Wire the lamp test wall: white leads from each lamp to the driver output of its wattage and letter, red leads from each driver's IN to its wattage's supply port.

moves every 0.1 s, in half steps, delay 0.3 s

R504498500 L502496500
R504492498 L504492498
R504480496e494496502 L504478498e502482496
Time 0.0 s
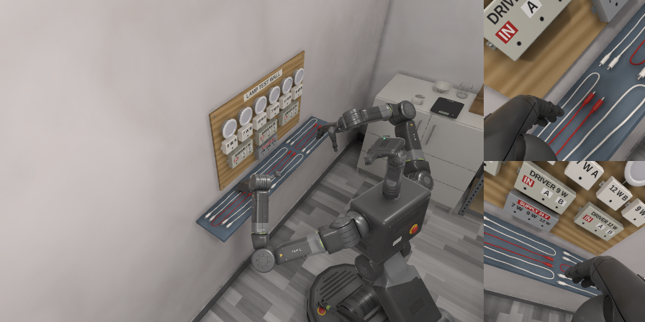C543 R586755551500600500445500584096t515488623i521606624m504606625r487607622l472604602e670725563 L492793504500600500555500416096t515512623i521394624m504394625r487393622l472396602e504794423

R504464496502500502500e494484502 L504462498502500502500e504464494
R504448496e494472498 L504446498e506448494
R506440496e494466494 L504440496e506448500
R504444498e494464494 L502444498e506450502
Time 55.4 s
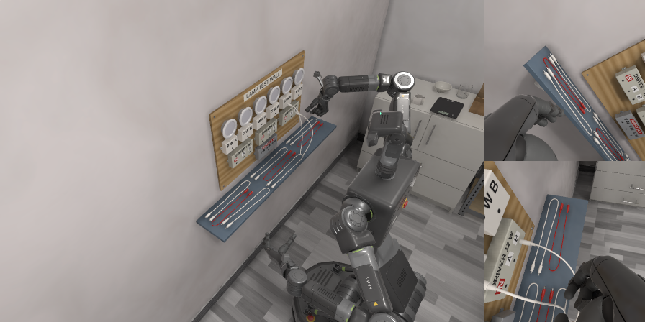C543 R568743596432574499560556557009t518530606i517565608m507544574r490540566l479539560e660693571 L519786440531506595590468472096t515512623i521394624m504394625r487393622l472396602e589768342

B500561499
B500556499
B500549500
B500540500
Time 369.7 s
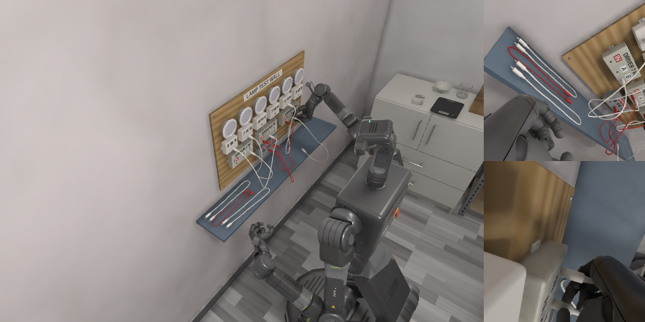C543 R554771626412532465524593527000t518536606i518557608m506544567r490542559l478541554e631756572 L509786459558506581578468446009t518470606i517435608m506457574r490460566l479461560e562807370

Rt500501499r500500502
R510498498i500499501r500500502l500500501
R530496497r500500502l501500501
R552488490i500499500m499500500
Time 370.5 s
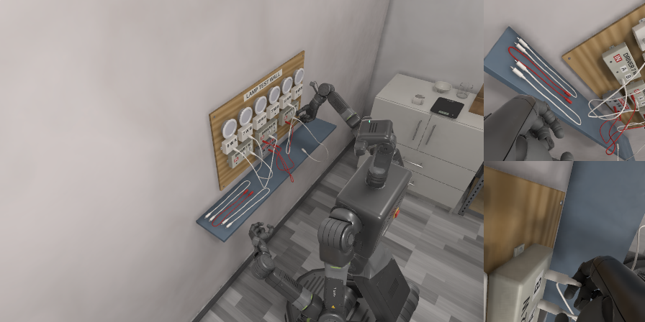C543 R559770625412532466524593527009t518530606i518565608m506544576r490541565l479540559e635757571 L509786459558506581578468446009t518470606i517435608m506457574r490460566l479461560e562807370

R540492422536504466500
R523506425542506458500
R515518431544508456500
R509526436546506456500
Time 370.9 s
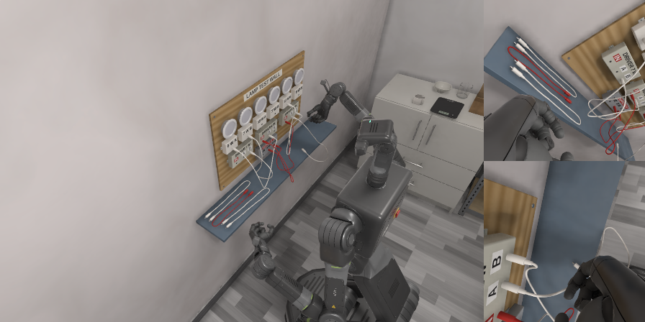C543 R573765616414541470531589534009t518530606i518564608m506544574r490541566l479540559e653758569 L509786459558506581578468446009t518470606i517435608m506457574r490460566l479461560e562807370

R505538442546506456500
R498556450544506454500
R492574462544508456500
R485580473542508458500
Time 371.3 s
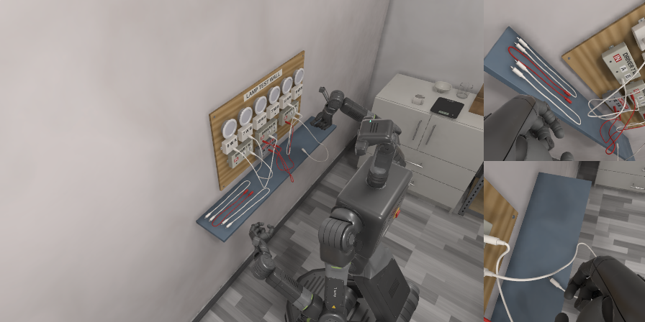C543 R578770601431572494557559557009t518530606i518564608m506544574r490541566l479540559e662755567 L509786459558506581578468446009t518470606i517435608m506457574r490460566l479461560e562807370

R485576485538506464500
R484570491533506467500e454516506
R484580509525504475500e468504507
R481600533517504485500e474512501
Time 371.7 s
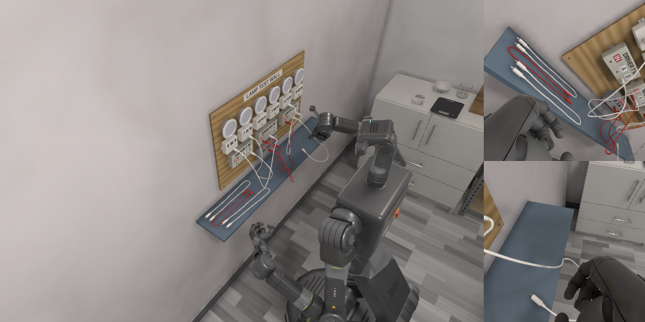C543 R578784595455587520572522566009t518530606i518564608m506544574r490541566l479540559e656760567 L509786459558506581578468446009t518470606i517435608m506457574r490460566l479461560e562807370

R482606549508502492500e482526493
R486590549
R490556536
hold
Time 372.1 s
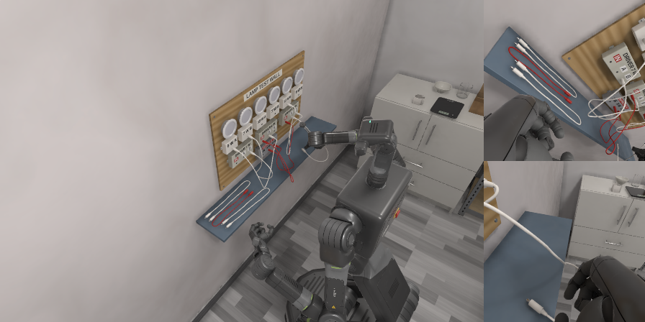C543 R575801599468588535576501565009t518530606i518564608m506544574r490541566l479540559e649763568 L509786459558506581578468446009t518470606i517435608m506457574r490460566l479461560e562807370

R498504504
hold
hold
hold
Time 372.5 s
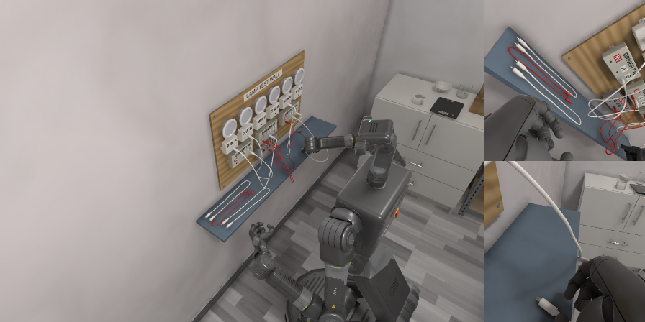C543 R574811605469588536576500565009t518530606i518564608m506544574r490541566l479540559e647767567 L509786459558506581578468446009t518470606i517435608m506457574r490460566l479461560e562807370

hold
R500500502
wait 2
R500498500
hold
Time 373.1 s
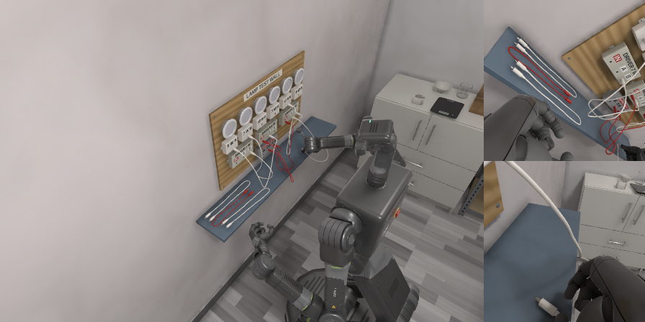C543 R574811605469588536576500565009t518530606i518564608m506544574r490541566l479540559e647767567 L509786459558506581578468446009t518470606i517435608m506457574r490460566l479461560e562807370

hold
R491512512
R487524521
R485532523
R489530518
R494528510
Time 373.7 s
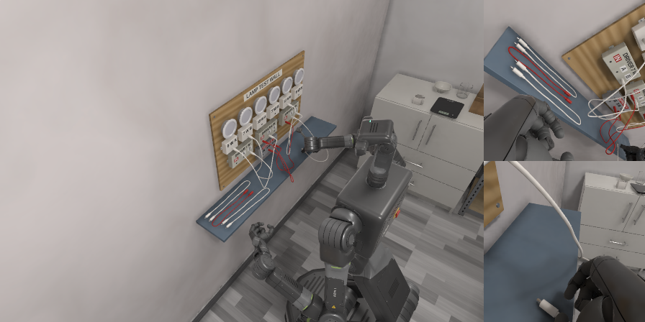C543 R573812606469588536576500565009t518530606i518564608m506544574r490541566l479540559e647767567 L509786459558506581578468446009t518470606i517435608m506457574r490460566l479461560e562807370

R498526504500500500500
R500516498
R500508498
hold
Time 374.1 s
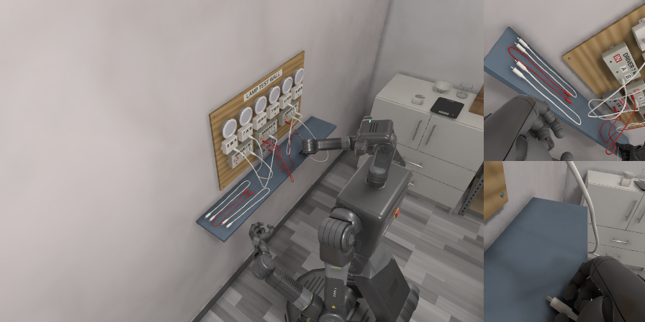C543 R572818610469588536576500565009t518530606i518564608m506544574r490541566l479540559e644770566 L509786459558506581578468446009t518470606i517435608m506457574r490460566l479461560e562807370

hold
Rt499504501i500496501
hold
Ri500495500
R498506500t499503500i500495500
Ri501495500
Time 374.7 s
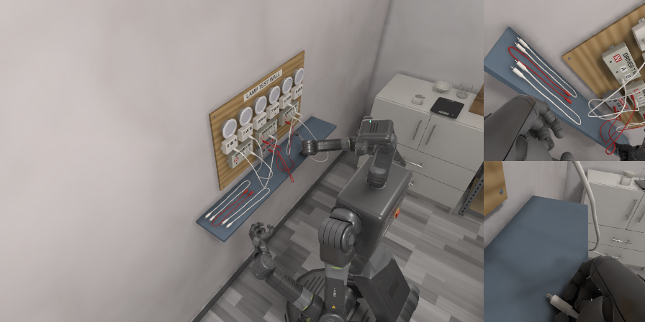C543 R572819609469588536576500565008t518531606i518563607m506544574r490541566l479540559e644770565 L509786459558506581578468446009t518470606i517435608m506457574r490460566l479461560e562807370

Rt499500500i500499500
Rt500505496i501494496m500500499r500500499l500500499
Rt501513492i502488492m500500497r500500497l500500497
Rt502518489i504483489
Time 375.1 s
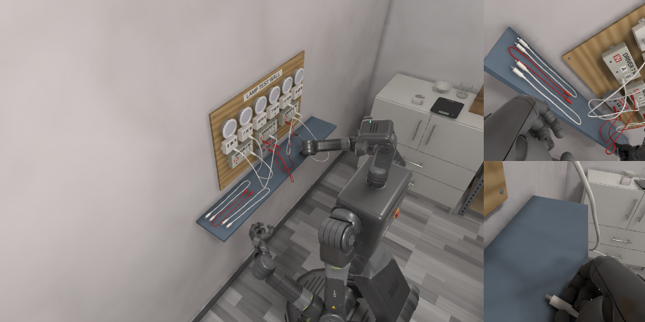C543 R571819609469588536576500565002t518534607i518558608m506543574r490541566l479540559e644770565 L509786459558506581578468446009t518470606i517435608m506457574r490460566l479461560e562807370

Rt502516491m500500497r500500497
Rt502518491i502482489m500500497r500500497l501500498
Rm500500497l501501498
Rt503518490m500500497r500500497l500501498
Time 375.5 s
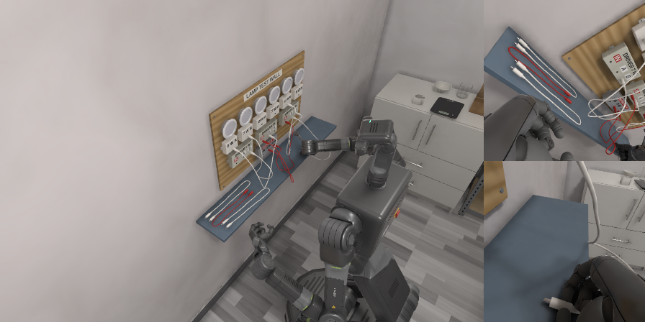C543 R571820609469588536576500565000t518536604i520557607m507544572r490541563l479540557e644770565 L509786459558506581578468446009t518470606i517435608m506457574r490460566l479461560e562807370

Rm500500497l500500498
R500490500i504482488m500500497r500501497l500500498
R500464500
R500452500t503516491i503484489m500500497r500501498l500501498
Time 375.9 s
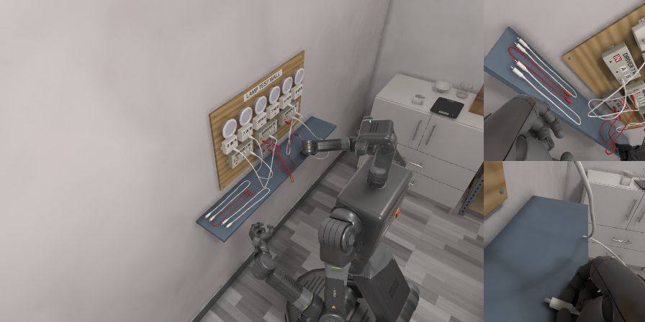C543 R572819609469588536576500565000t517536605i519556607m507544568r490541560l479540554e644770565 L509786459558506581578468446009t518470606i517435608m506457574r490460566l479461560e562807370

R498466500t503512494i503488492r499501498
Rt502508497i502492495m500501497l500501498
Rt502507497
Rm500501499r500501499
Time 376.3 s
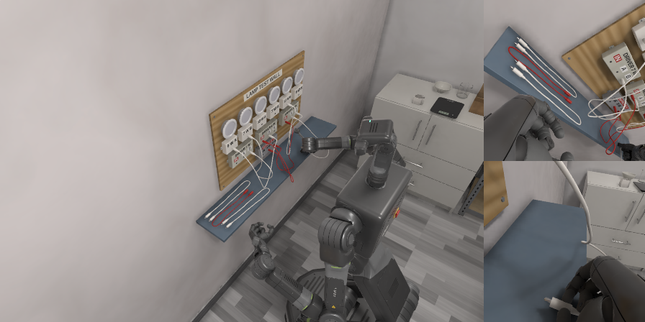C543 R572814609469588536576500565000t517536605i519556608m507544565r490541557l479541552e644769566 L509786459558506581578468446009t518470606i517435608m506457574r490460566l479461560e562807370

R500498500
hold
R502492496
R511472486496498502500e516480507
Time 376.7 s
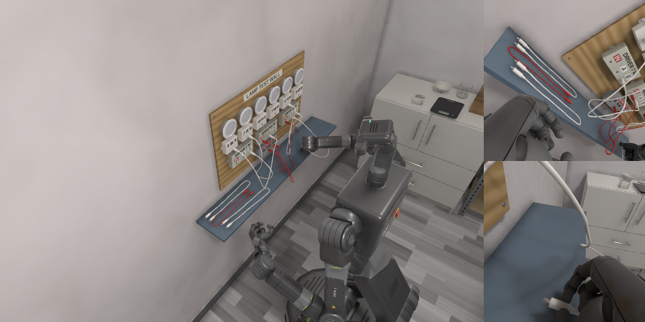C543 R571813609469588535576500565000t518535606i520556608m507545562r490542556l478542550e644768566 L509786459558506581578468446009t518470606i517435608m506457574r490460566l479461560e562807370

R521444471494498504500
R530410453492498508500t502508496
R529388437485496511500
R515376429477494517500t502510495i501489493m500500501
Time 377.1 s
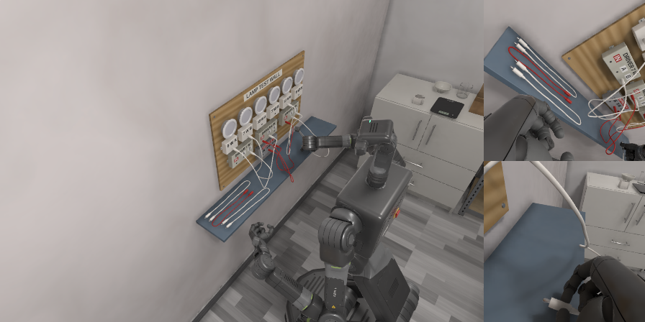C543 R572811608469588535575501566000t518535606i520556608m507545562r490543555l478542550e645767567 L509786459558506581578468446009t518470606i517435608m506457574r490460566l479461560e562807370

R495374422471492523500t502513493i501488491e516456511
R476380419465490526500t503515492i502486490e495456514
R459384420463488528500t503516491i503484489e483442519
R446388420461488528500t503518489i503483487e473430523
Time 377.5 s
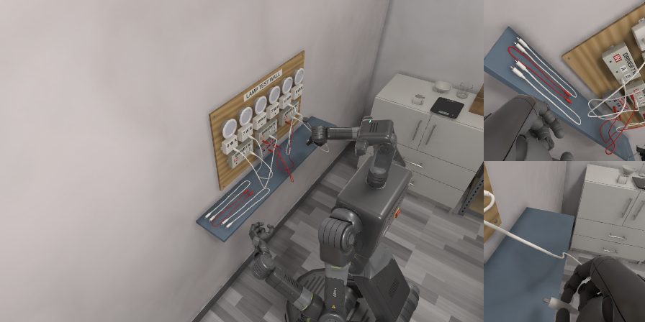C543 R577792597461588526573513567000t518535606i520556608m507545562r490543555l478542550e654760568 L509786459558506581578468446009t518470606i517435608m506457574r490460566l479461560e562807370

R431394423461488530500e465424520
R415402428461490530500t503520489i504481487e453428518
R399410435461490530500e437442515
R386422445463490528500e415464510
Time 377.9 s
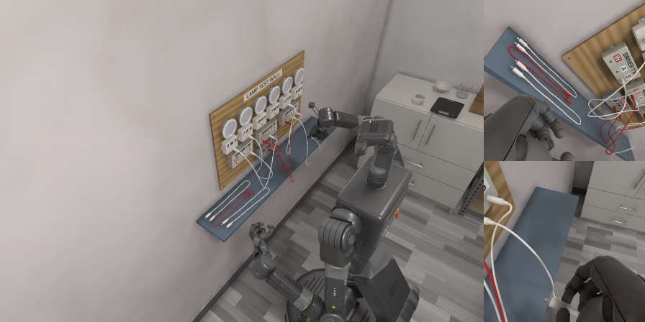C543 R571770581445583503564540565000t518536606i519556608m507545563r490543555l478542550e652749572 L509786459558506581578468446009t518470606i517435608m506457574r490460566l479461560e562807370

R378430453465490528500
R380442463467490527500
R391458477473492523500
R412476498483496513500
